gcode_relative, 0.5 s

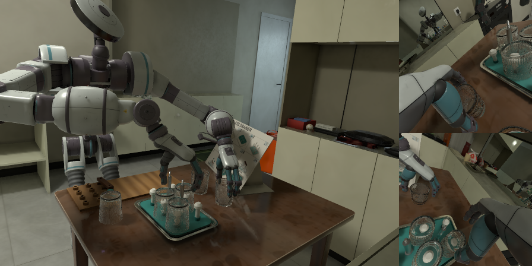R 728 103 180, -3 1 -100, 70 71 -2, 82, tips 21 6 153, 34 109 155, 9 109 155. L 636 375 77, 0 1 -100, -99 16 0, 99, tips 22 1 153, 34 -119 155, 9 -118 155. Base. Camera 1494 -330 572, -81 53 -24, 53 85 7

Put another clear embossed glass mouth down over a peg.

T1 G91 G1 X0.0 Y0.0 Z0.0 A0.0 B0.0 C0.0 S82.8
T2 G91 G1 X0.0 Y0.0 Z0.0 A0.0 B0.0 C0.0 S72.1
T2 M100 (thumb) -0.5 -4.8 0.1
T2 M100 (index) -0.1 13.8 0.0
T2 M100 (middle) -0.1 10.0 -0.9
